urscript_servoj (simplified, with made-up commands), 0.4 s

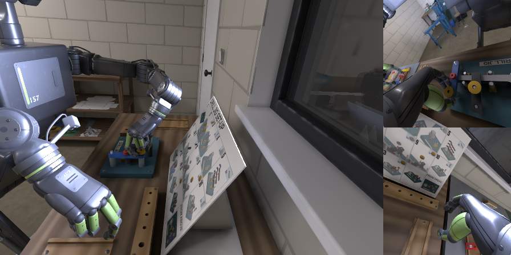R joints 116 70 -121 110 -111 54 -132, 504 -342 123, -1 0 -100, 100 0 -1, 50, tips 15 14 124, 24 79 125, 6 79 125, -10 41 66, -21 39 59. L joints 84 17 -88 75 120 -79 -77, 446 -10 87, 0 1 -100, 65 76 1, 30, tips 17 -24 125, 24 -70 126, 6 -69 125, -10 -43 56, -22 -41 51. Torso joints 423. Base. Camera 730 -585 478, -17 89 -43, 98 21 6
right: servoj([2.0199, 1.2289, -2.1136, 1.9242, -1.9417, 0.9340, -2.3017])
right: rq_move(121)
right: set_thumb([0.015, 0.014, 0.124])
right: set_index([0.024, 0.079, 0.125])
right: set_middle([0.006, 0.079, 0.125])
right: set_ring([-0.010, 0.041, 0.066])
right: set_little([-0.021, 0.039, 0.059])
left: servoj([1.4742, 0.3041, -1.5375, 1.3024, 2.1010, -1.3865, -1.3424])
left: rq_move(174)
left: set_thumb([0.017, -0.024, 0.125])
left: set_index([0.024, -0.070, 0.126])
left: set_middle([0.006, -0.069, 0.125])
left: set_ring([-0.010, -0.043, 0.056])
left: set_little([-0.022, -0.041, 0.051])
set_torso([0.423])
set_base([0.000, 0.000, 0.0000])

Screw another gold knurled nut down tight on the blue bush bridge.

right: servoj([2.0213, 1.2305, -2.1135, 1.9217, -1.9374, 0.9340, -2.3072])
right: set_thumb([0.015, 0.013, 0.124])
right: set_middle([0.006, 0.080, 0.125])
right: set_ring([-0.010, 0.040, 0.065])
left: servoj([1.5980, 0.5139, -1.7127, 1.7064, 1.8343, -0.8406, -0.4340])
left: rq_move(172)
left: set_thumb([0.016, -0.024, 0.125])
left: set_index([0.024, -0.071, 0.126])
left: set_middle([0.006, -0.070, 0.125])
left: set_ring([-0.010, -0.040, 0.060])
left: set_little([-0.022, -0.040, 0.054])
set_torso([0.422])
set_base([0.000, 0.000, 0.0004])
